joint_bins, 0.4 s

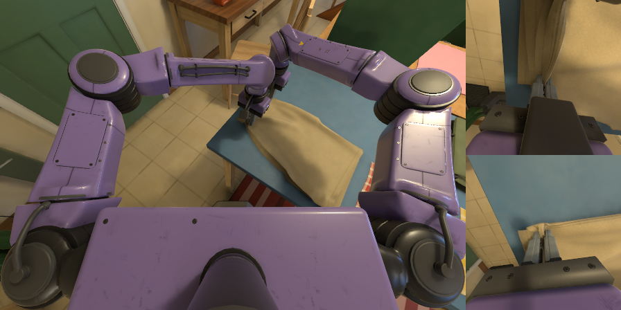R joints 100 28 73 74 74 97 49, 586 -143 798, 0 0 -100, -57 -82 0, 11. L joints 104 3 73 81 -46 -92 66, 466 -61 798, 1 0 -100, -57 -82 0, 8. Torso joints 591. Base. Head 0 66. Camera 94 12 1288, 42 -1 -91, 0 -100 1

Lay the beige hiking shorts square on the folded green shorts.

136 131 128 133 129 135 126 15 136 128 130 130 137 123 130 20 128 128 128 128 128 128
